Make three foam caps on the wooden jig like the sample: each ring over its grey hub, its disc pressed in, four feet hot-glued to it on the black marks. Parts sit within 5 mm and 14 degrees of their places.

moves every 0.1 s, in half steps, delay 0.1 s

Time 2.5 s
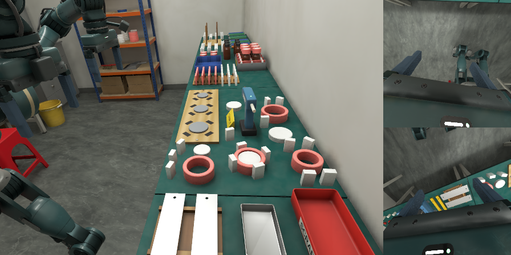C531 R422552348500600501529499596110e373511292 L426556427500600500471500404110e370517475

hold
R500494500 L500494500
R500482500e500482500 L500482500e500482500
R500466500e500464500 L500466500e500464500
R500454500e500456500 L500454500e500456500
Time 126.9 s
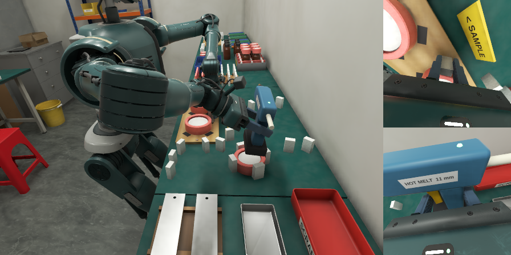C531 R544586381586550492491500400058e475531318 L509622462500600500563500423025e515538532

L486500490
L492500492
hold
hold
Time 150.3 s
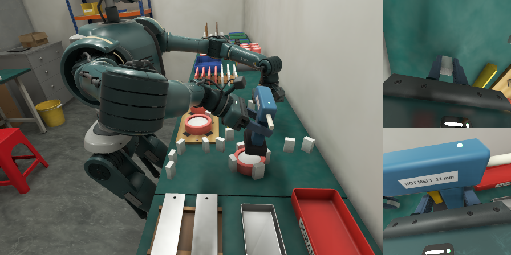C531 R544586381586550492491500400058e475531318 L561615445500600500400500508024e521555509

L487418488501558498500
L487448486501560498503
L493480494502532501500
L498496499
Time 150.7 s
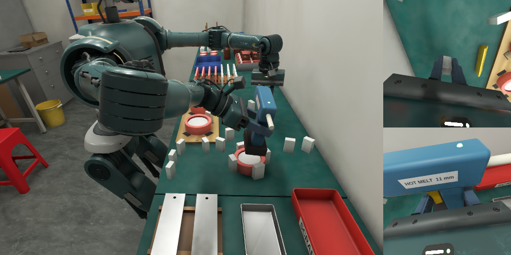C531 R544586381586550492491500400058e475531318 L559600442501600500411501545023e522549508

L500500500500500500500
hold
hold
hold
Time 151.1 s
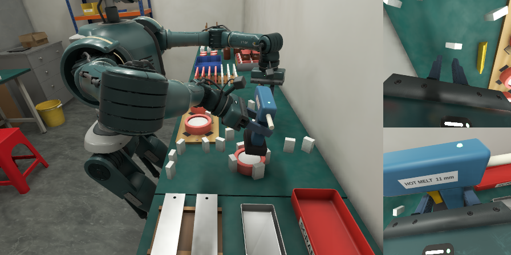C531 R544586381586550492491500400058e475531318 L559600442500600500411500546024e522549508

hold
hold
hold
hold
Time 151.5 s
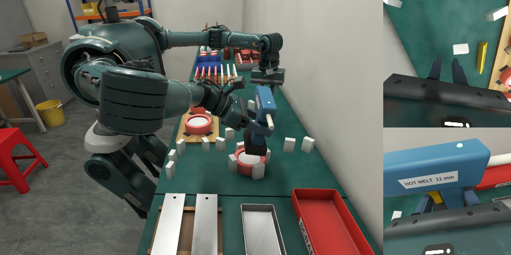C531 R544586381586550492491500400058e475531318 L559600442500600500411500546024e522549508

hold
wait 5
L487506509507518496522
L473512515515536490500
L465516519521548483500
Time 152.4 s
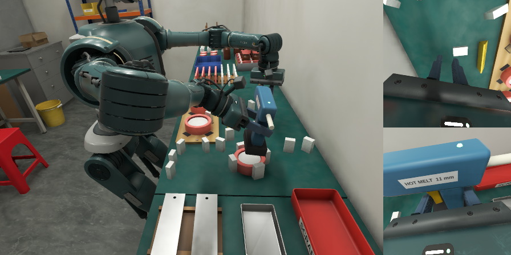C531 R544586381586550492491500400058e475531318 L557601443503600504416500554030e522548509

L461520522525558478500
L456522523524562475500
L457520521520562472500
L460520518517562469500
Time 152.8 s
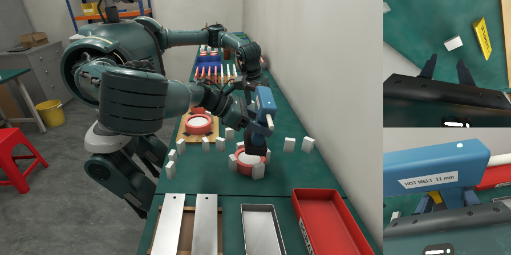C531 R544586381586550492491500400058e475531318 L548606448525596515448500585046e521547515

L460520516513562468500
L458520515509562467500
L461516512504558470500
L467514507501546475500e486500542
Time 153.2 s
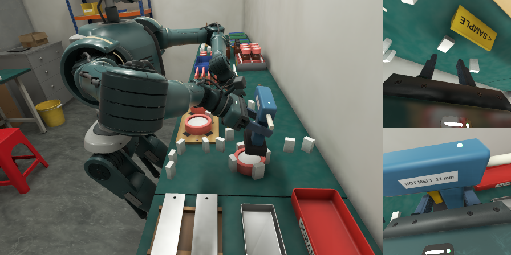C531 R544586381586550492491500400058e475531318 L539610452552585504493500600046e518547525

L476510504499534481500e489500526
L487504503499518489500
hold
hold
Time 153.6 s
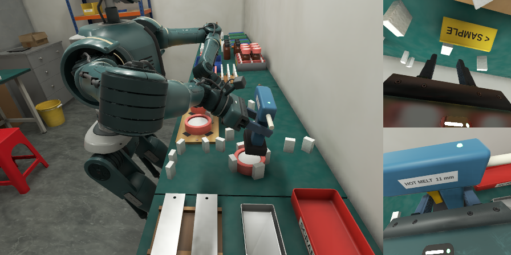C531 R544586381586550492491500400058e475531318 L535611453561578491515500599046e516547529

hold
L519522497
L540546492
L548558493
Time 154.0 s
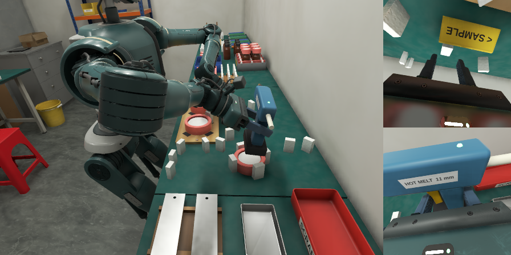C531 R544586381586550492491500400058e475531318 L539616452561579491514500599046e516550528

L545556494
L537546496500500500500e502518484
L528534495e504508487
L515518498
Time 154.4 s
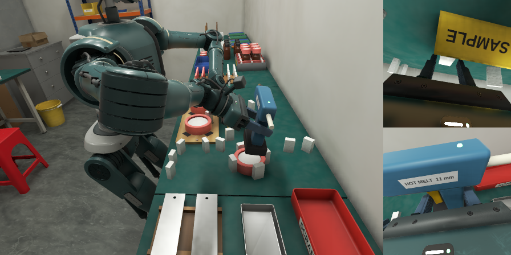C531 R544586381586550492491500400058e475531318 L548627450561579491514500599046e517554525

hold
hold
L500500500500500500496
L500500500
hold
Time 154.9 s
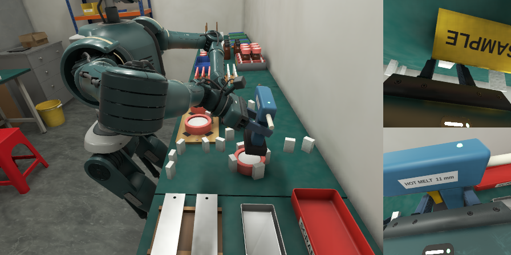C531 R544586381586550492491500400058e475531318 L548628450561579491514500599042e517555525

L500500500500500500496
hold
L500500500500500500496
hold
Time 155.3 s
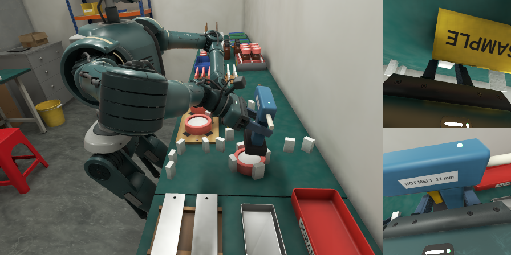C531 R544586381586550492491500400058e475531318 L549628450561579491514500599034e517555525

L498498499500500500496
hold
L500500500500500500496
hold
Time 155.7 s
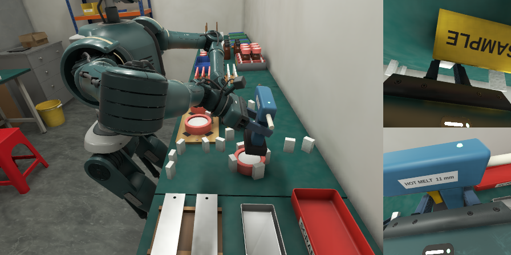C531 R544586381586550492491500400058e475531318 L548628450561579491514500599029e517555525

L499500502500500500496
hold
L500500500500500500496
hold
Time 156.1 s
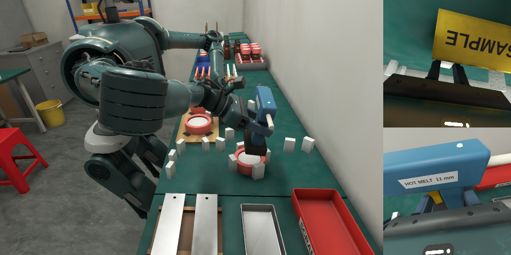C531 R544586381586550492491500400058e475531318 L548628451561579491514500599025e517555525

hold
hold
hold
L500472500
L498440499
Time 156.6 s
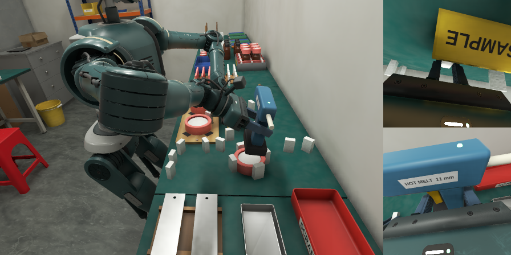C531 R544586381586550492491500400058e475531318 L548626450561579491514500599024e517554525

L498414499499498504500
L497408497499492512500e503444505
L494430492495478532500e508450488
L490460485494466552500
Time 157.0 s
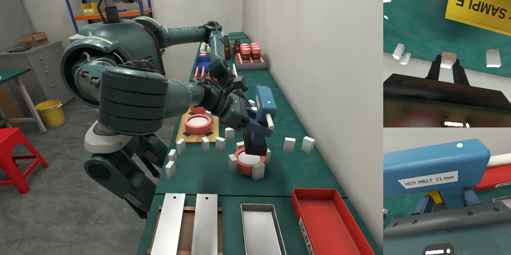C531 R544586381586550492491500400058e475531318 L548608450551586495506503600027e518543526

L487480480491462562500
L485492479490462566500
L483498481492462564500
L483498479490462564500
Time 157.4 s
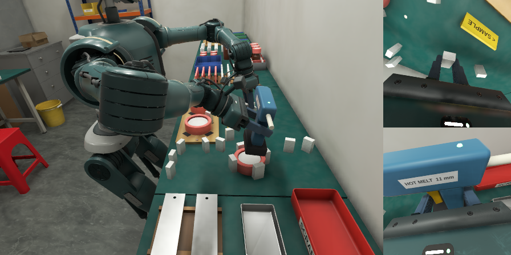C531 R544586381586550492491500400058e475531318 L545605445507600498474503597024e520544519

L485498473479462561500
L487498471468460555500
L492500471463460550500
L494502469461460549500
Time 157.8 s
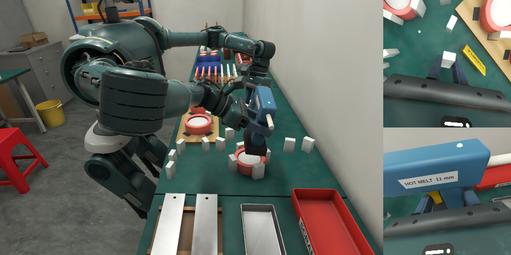C531 R544586381586550492491500400058e475531318 L542605439468591473445505583024e520553517

L494508469461462549500
L495516472464464548500
L500540479473472536500
L501562488484484520500
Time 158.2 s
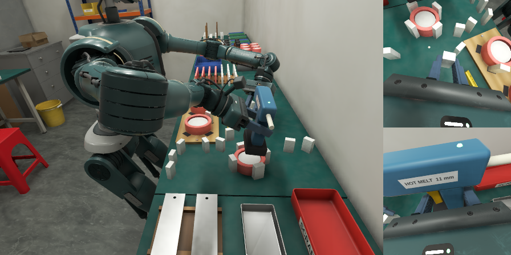C531 R544586381586550492491500400058e475531318 L541609433452565442424501564024e516566519

L500562494493492509500
L498550499
L498540499
L500532500
